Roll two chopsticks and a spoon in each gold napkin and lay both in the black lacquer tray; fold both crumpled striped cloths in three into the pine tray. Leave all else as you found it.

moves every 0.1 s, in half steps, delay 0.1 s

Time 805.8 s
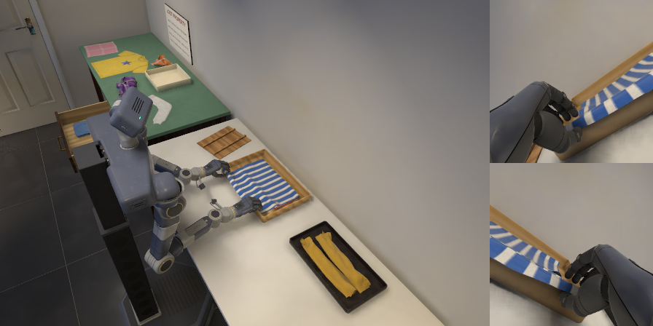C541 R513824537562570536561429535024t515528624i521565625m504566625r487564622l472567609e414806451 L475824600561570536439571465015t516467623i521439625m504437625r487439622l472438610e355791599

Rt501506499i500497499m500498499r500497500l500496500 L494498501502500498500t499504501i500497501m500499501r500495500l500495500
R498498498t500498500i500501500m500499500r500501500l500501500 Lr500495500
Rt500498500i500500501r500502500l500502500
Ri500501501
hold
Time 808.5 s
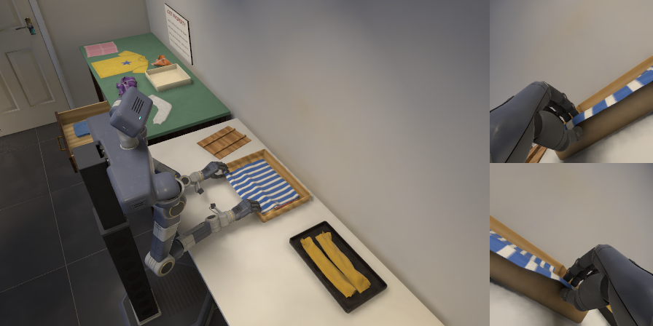C541 R513825536568562539553421531007t515535625i521557627m504557626r487558621l472559609e415805448 L474826600570559541449581470012t515468624i521440626m504440626r487441622l472440610e355792598

R494498497t500498500i500491498m500494500r500495500l500495500 L494494497i500507499m500507499r500506500l500506500
R494500497m500494499r500495500l500495500 L495496495t500495500i500509499m500506499r500506499
Rt500501500i499496499m500498499r500494500l500494500 L495496495t500495500i500507499m500507499r500506499l500505500
Rt501509498i498493498m500496498 Lt500494500i500504498m500507499l500504500
R498500498t501516495i498490496m501494497 L498498498t500494500m500507499
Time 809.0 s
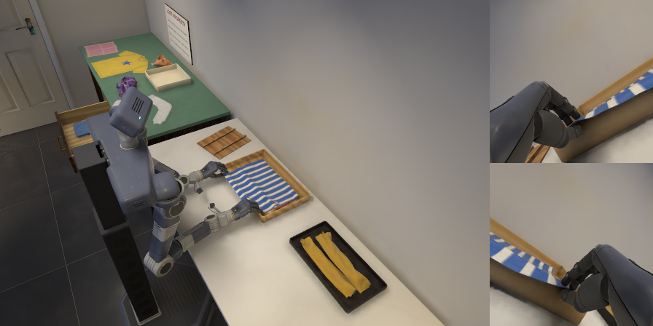C541 R512824536568561539553421531004t515533625i522551626m504552626r487550622l472551609e414805447 L473824600570558541450581470003t515464625i521446627m504447626r487450622l472448609e354791598

Rt502518494i498488495m501493497 Lt500493500
Ri499488495 Lt500493499m501503498
Lt501494498i499503499m501505497
Lt501490497i499505499m501507497
R498504500t501516494
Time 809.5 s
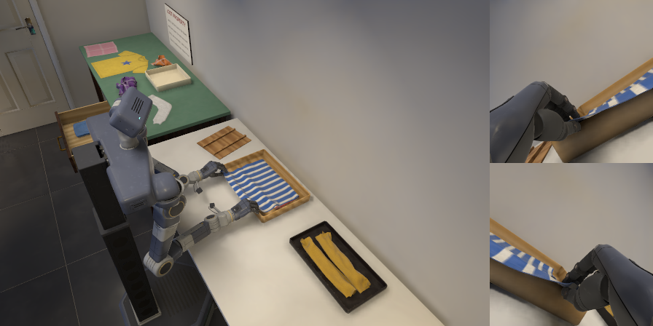C541 R512823536568561539553421531000t516537624i521550625m504551626r487547622l472549609e414805447 L473824600570558541449581471000t515459625i521445625m504449627r487452621l472451609e354791598

hold
R498502500 L500500498t501490496i500505498
R498498500 L502496498500500502500
R500492500499500504500 L502492500497500504500
R502486500497500506500 L504484503497500506500i499505498
R504478501497500506500 L505474505497500508500t501488496i499506498
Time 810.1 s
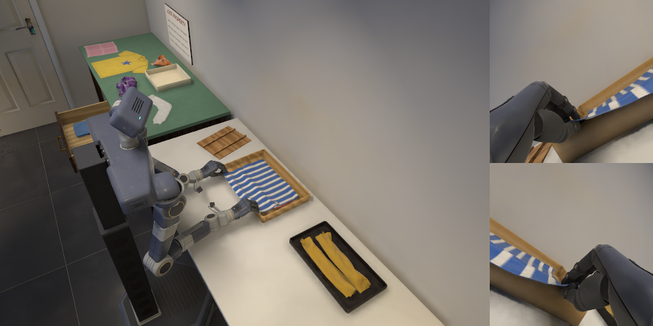C541 R512823536567563539554422531000t516537624i522550625m504548625r487547622l472549609e414805448 L473823600569560540448580470000t515459625i521446625m504451627r487453621l472451609e354791598

R504472499497500506500 L507472505494500509500t501487496m501505497
R504472499497500504500e486500520 L506472503495500507500t501489497i500505499
R502478500498500502500 L504478501497500506500t502488496i500506498
R500484500500500502500 L502484500t502487496
R500492500500500502500 L502492498500500502500t501486495i499507497m500506497
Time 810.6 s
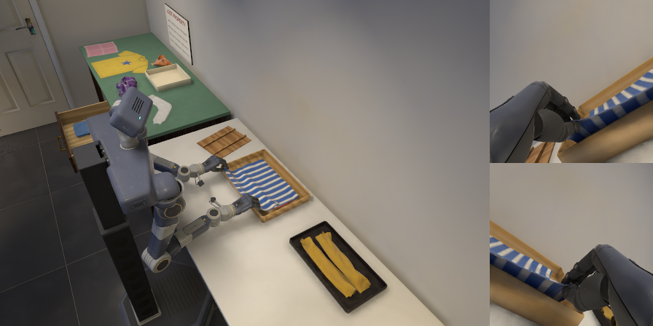C541 R513817536565566537557425533000t516538624i522550625m504548625r487547622l472549609e411805452 L475817601565566538443575467000t515459625i521446626m504451627r487453621l472451609e353790599

L500496498t501485495i499508497
Lt502484494
R498498498 Lt502483494i499509497m501507497
Lt502482493i499510496
Lt502481492m501507496
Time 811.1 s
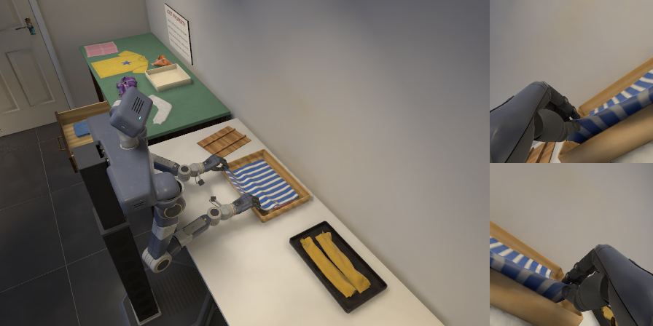C541 R514816536564567537558426534000t516538624i522550625m504548625r487547622l472549609e411805452 L475816601564567538442574466000t515459625i521446626m503452627r487453621l472451609e353790599

Li499510496
hold
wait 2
R502496498 L502494500498500502500
R506490501500500502500 L506490503
R511482504497500506500 L511482506497500504500
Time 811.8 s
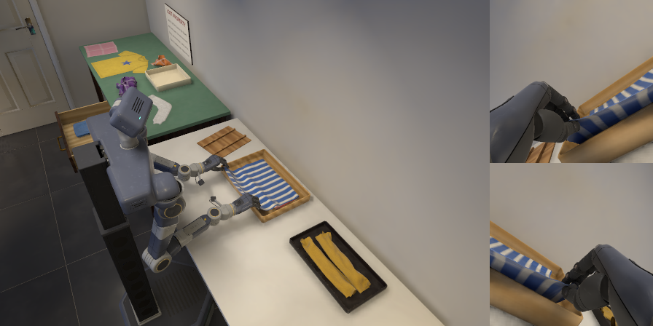C541 R514816536564567537558426534000t516538624i522550625m504548625r487547622l472549609e412805452 L475816601564567537442574466000t515459625i521446626m503452626r487453621l472451609e353790599

R517476507495500507500 L515476509497500508500
R521472510494500509500 L518472511496500510500
R522470512494500511500 L522470514494500509500
R524468514494500511500 L524468514494500511500
R526470515494500511500 L526470515494500511500
